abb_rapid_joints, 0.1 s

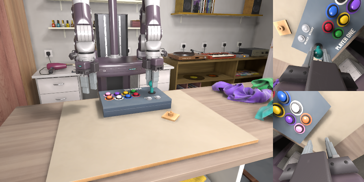R joints 0 1 41 99 0 39 -52, 396 -187 105, 0 0 -100, 79 -62 -1, 45. L joints -15 11 28 103 0 37 -55, 404 96 104, 0 0 -100, -94 -34 0, 31. Torso joints 686. Base. Camera 1133 -192 353, -90 26 -34, 28 96 0
T_ROB_R: MoveAbsJ [-0.4,0.5,41.2,99.4,0.3,38.7,-51.8], vmax, fine, tool0;
T_ROB_R: g_MoveTo 44.8;
T_ROB_L: MoveAbsJ [-15.3,10.6,28.4,103.3,-0.3,37.3,-54.6], vmax, fine, tool0;
T_ROB_L: g_MoveTo 30.7;
Set_torso [686.5];
Set_base [0.0,0.0,0.0];

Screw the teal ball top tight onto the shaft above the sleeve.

T_ROB_R: MoveAbsJ [-0.4,0.5,41.2,99.4,0.2,38.7,-51.8], vmax, fine, tool0;
T_ROB_L: MoveAbsJ [-15.4,10.9,28.2,103.1,-0.5,38.0,-81.4], vmax, fine, tool0;
T_ROB_L: g_MoveTo 25.6;
Set_base [0.2,0.1,0.0];
